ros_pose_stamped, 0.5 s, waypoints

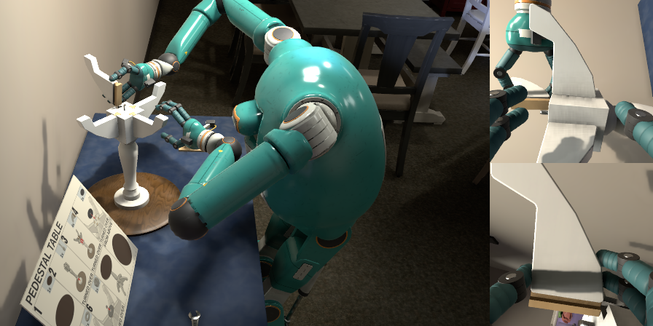R 543 -134 389, 63 77 -1, 27 -23 -94, 56, tips 0 -41 145, 12 30 146, -12 33 147. L 391 -80 317, 78 -63 -1, -4 -3 -100, 82, tips 0 50 145, 12 -49 147, -12 -49 147. Base. Camera 278 1201 1059, -8 -82 -56, -100 5 7
right_pose: {position: {x: 0.5427, y: -0.1340, z: 0.3891}, orientation: {x: -0.700, y: 0.116, z: -0.352, w: 0.611}}
right_gripper: {position: 0.0556}
right_thumb: {thumb_x: 0.0000, thumb_y: -0.0411, thumb_z: 0.1454}
right_index: {index_x: 0.0115, index_y: 0.0302, index_z: 0.1464}
right_middle: {middle_x: -0.0115, middle_y: 0.0330, middle_z: 0.1466}
left_pose: {position: {x: 0.3910, y: -0.0801, z: 0.3169}, orientation: {x: -0.320, y: 0.635, z: -0.641, w: 0.288}}
left_gripper: {position: 0.0820}
left_thumb: {thumb_x: 0.0000, thumb_y: 0.0503, thumb_z: 0.1451}
left_index: {index_x: 0.0115, index_y: -0.0487, index_z: 0.1466}
left_middle: {middle_x: -0.0115, middle_y: -0.0488, middle_z: 0.1468}
base: {forward: 0.0000, left: 0.0000, turn_left: 0.000}

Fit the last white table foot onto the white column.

right_pose: {position: {x: 0.5429, y: -0.1341, z: 0.3806}, orientation: {x: -0.697, y: 0.121, z: -0.348, w: 0.615}}
right_gripper: {position: 0.0406}
right_thumb: {thumb_x: 0.0000, thumb_y: -0.0145, thumb_z: 0.1395}
right_index: {index_x: 0.0115, index_y: 0.0102, index_z: 0.1412}
right_middle: {middle_x: -0.0115, middle_y: 0.0108, middle_z: 0.1415}
left_pose: {position: {x: 0.3910, y: -0.0802, z: 0.3171}, orientation: {x: -0.321, y: 0.635, z: -0.641, w: 0.287}}
left_thumb: {thumb_x: 0.0000, thumb_y: 0.0499, thumb_z: 0.1452}
left_index: {index_x: 0.0115, index_y: -0.0493, index_z: 0.1466}
left_middle: {middle_x: -0.0115, middle_y: -0.0490, middle_z: 0.1468}
base: {forward: 0.0002, left: -0.0001, turn_left: 0.000}
